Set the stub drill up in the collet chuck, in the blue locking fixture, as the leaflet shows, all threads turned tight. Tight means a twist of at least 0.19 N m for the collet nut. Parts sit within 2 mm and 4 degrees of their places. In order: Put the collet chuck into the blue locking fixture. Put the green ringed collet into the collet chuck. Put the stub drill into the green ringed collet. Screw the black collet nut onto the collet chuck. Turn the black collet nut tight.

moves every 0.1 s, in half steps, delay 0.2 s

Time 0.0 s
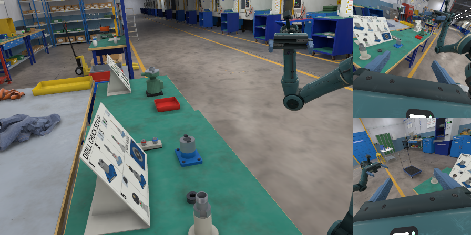C523 R586541477467512406405496532110e619607538 L622565390442519579580499560110e703611340

hold
B501499500
B502497499
B505494497
B508490495
B511486493
B513483492
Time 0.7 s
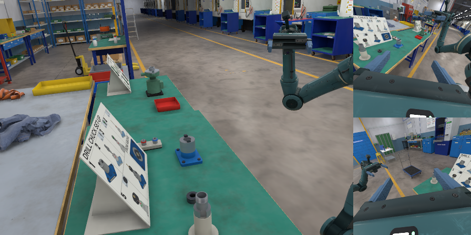C523 R584540478467512406406496533110e618607538 L621565391442519579580499559110e702611341

B515480491
B517478490
B520475489
B522472487
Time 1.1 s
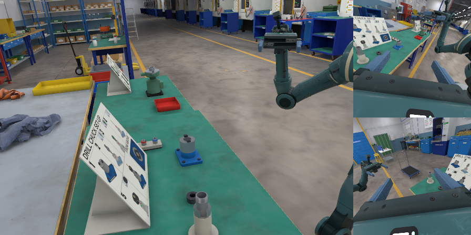C523 R578540483465512407406496535110e612607544 L613565395443519580582499558110e691611344

B523470486
B524468485
B526466484
B528464483
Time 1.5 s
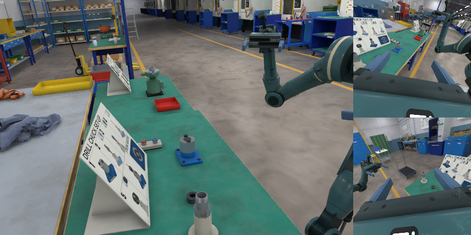C523 R566541492462512408408496538110e602607552 L598565404446519582584499555110e674611350

B529462483
B530461483
B531460482
B531459481
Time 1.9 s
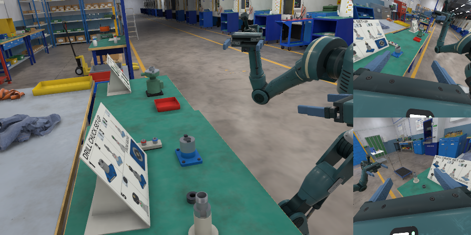C523 R549540508457512411410496543110e590607564 L576565418451519585586499550110e651611359

B531459481
B531459481
B531459481
B531460482
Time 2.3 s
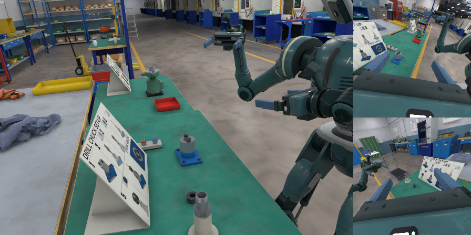C523 R532541524452512413412496548110e576607579 L554565433456519588589499546110e626611370

B530461482
B529462483
B528463483
B527464484
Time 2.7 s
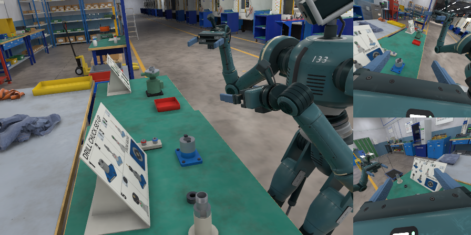C523 R517541542448512416415496552110e563607594 L533565450460519590591499541110e602611383

B526466484
B525468485
B523471487
B521473488
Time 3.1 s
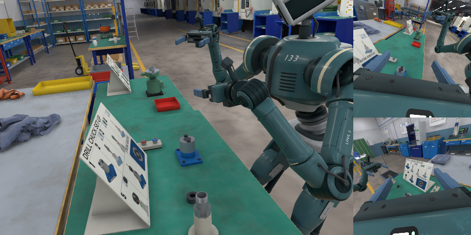C523 R505541556444512418417496556110e553607608 L518565464464519592593499537110e581611395

B518476489
B516479490
B514482491
B512485493
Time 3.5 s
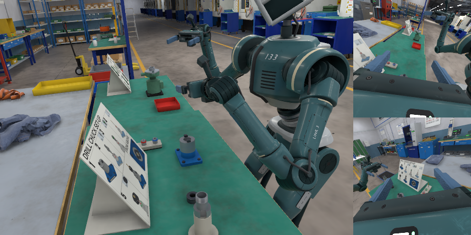C523 R494541571441512420420496559110e545607619 L503565478468519593595499533110e565611406

B510488495
B507491496
B504494497
hold
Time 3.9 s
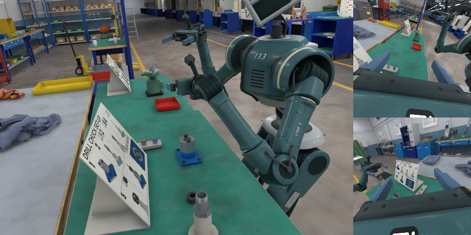C523 R489541579439512422421496561110e541607626 L495565486470519594595499531110e556611412

hold
hold
hold
hold
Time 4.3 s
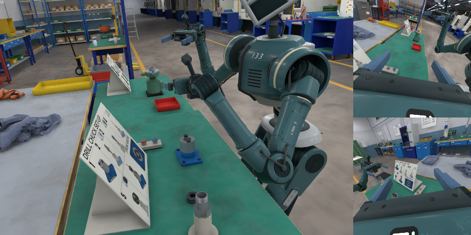C523 R488541581439512422421496562110e540607627 L494565487471519594595499530110e555611413

R486520486503502497460 L501512474496494495460
R472542470506502493460 L503526444491486488460
R462562454510504488460 L506538417487476481460
R454572449513506484460 L506546404485468476464
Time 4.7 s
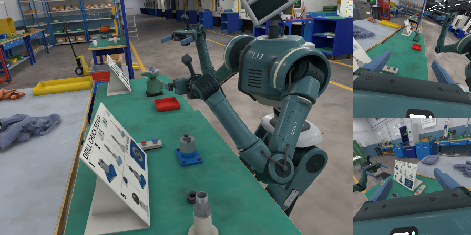C523 R487542580438513423422496562105e540607627 L494565485470520593595498532107e556611412

R450580446517506481460 L505550396481460471500
R450582446520506480464 L506552394477456466500e574462445
R450582446522508477500 L508552393474454465500e564454453
R450582446523510475500 L507552391474452463500
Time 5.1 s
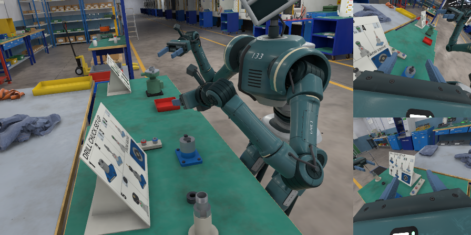C523 R477556569438527426423499564069e542608627 L495575466454536581584487553071e571607400

R451580448523510475500 L508552388473450461500
R450582450525510474500e443466495 L510552388472448459500
R450582450525510474500 L512552387473448461500
R452580449524510472500 L515550388474450463500
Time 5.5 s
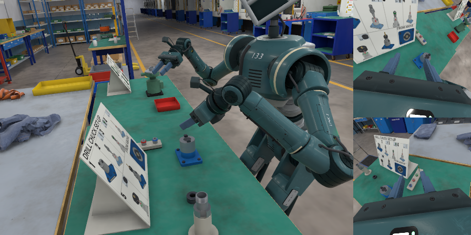C523 R467573557441549436427501569042e537600631 L497586443444563554555480581062e584596391

R451578448524510472500 L516548388474454465500
R452578449525510474500 L515546390477458466500
R452578449523510475500 L516546392478460470500
R454578449523510475500 L518546398482466473500e507486495
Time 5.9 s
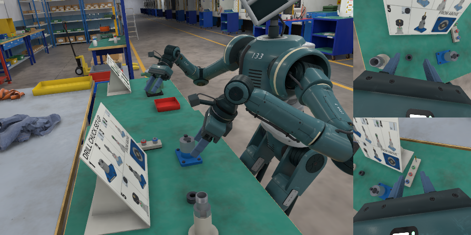C523 R458588548447568449432503573042e521597622 L500595422449583524521485597062e591584386

R454576449522508477500 L514544422487476481500
R453576447520508480500 L508542452491486488500
R451574448519508482500 L504526477
R454572451515506484500 L502508493497498499500
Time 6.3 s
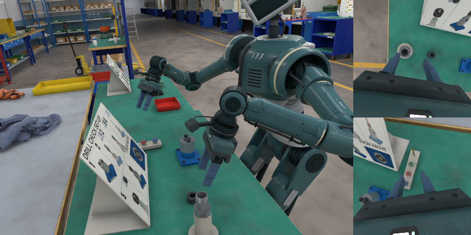C523 R447607535460585466438502578042e509598605 L504606398466594499491498600062e592580384

R462558459510504488500
R471544468508504493500
R483522483
hold
